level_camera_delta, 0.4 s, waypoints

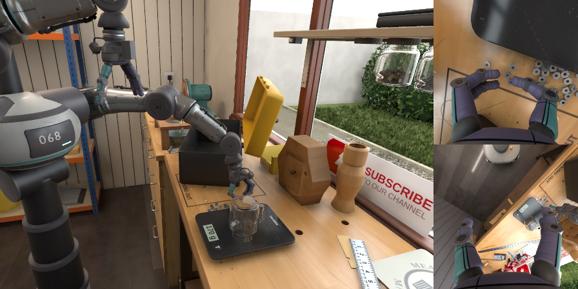R -183 105 510, 0 100 0, 46 0 89, 83, tips 0 -50 96, 8 49 97, -8 49 97. L 92 440 682, 26 95 -16, -84 14 -53, 13, tips 0 12 84, 8 -12 85, -8 -12 85. Camera 462, 1 37 93, 100 -3 0

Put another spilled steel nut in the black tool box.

R500500500 L500522499500496499499t500500500i500500500m500500500
